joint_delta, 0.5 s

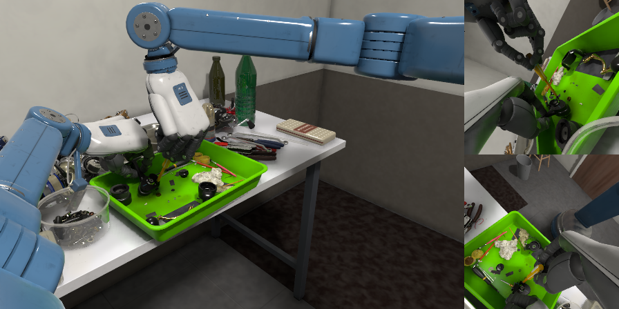R joints 81 29 -79 77 83 -103 -145, 835 -193 139, 48 7 -87, -85 -21 -48, 0, tips 21 53 176, 33 80 178, 8 65 173, -14 61 80, -31 59 72. L joints 66 -1 -54 33 103 -54 -100, 959 -166 51, 39 -38 -84, 19 93 -32, 0, tips 24 -53 176, 25 -80 177, 9 -64 89, -14 -61 79, -31 -59 73. Torso joints 292. Camera 205 203 492, 66 -61 -44, -68 -74 0

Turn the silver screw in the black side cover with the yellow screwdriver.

R519499441558413491381500t505521493i496480492m500499499r499500500l501500500 L499496499493499499496500t504477492i503525489m500500500r499500500l501500500
